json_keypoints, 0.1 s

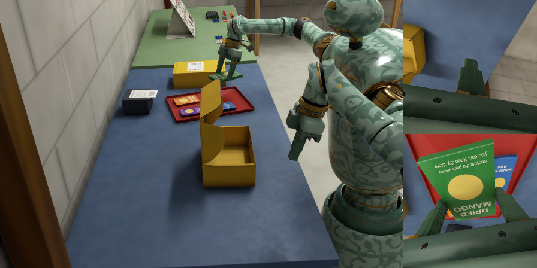R 496 -480 126, 30 15 -94, -46 89 -1, 77. L 376 309 213, 26 0 -97, 0 100 0, 0. Base. Camera 601 1154 768, 0 -87 -50, -100 2 -5
{"right": {"points": [460.0, -498.0, 238.8, 518.8, -523.5, 126.3, 474.1, -437.2, 125.4]}, "left": {"points": [344.5, 308.7, 328.5, 375.8, 319.1, 212.7, 375.8, 299.1, 212.6]}, "base": [0.0, 0.0, 0.000]}

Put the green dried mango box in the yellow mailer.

{"right": {"points": [452.1, -448.1, 239.1, 509.4, -475.1, 126.4, 469.8, -387.7, 126.2]}, "left": {"points": [344.7, 308.9, 328.5, 375.9, 319.3, 212.6, 375.9, 299.3, 212.6]}, "base": [0.1, 0.2, 0.000]}
